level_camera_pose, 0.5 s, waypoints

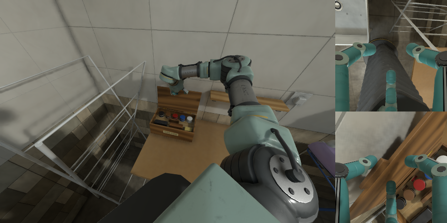R 92 406 661, 37 74 56, -5 62 -78, 50, tips 0 -33 147, 28 16 147, -28 16 147. L -424 203 -26, -16 97 20, -29 -24 93, 55, tips 0 35 147, 30 -18 147, -31 -18 147. Base. Head -38 42. Camera 703, 0 67 74, 100 0 0
R523602415537574556495562422050t500500500i500500500m500500500 L394551243484597520471476593055t500500500i500500500m500500500 B500500500 E500500

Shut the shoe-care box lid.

R521601408537574556495562422049t500501499 L394551244484597520471476593055
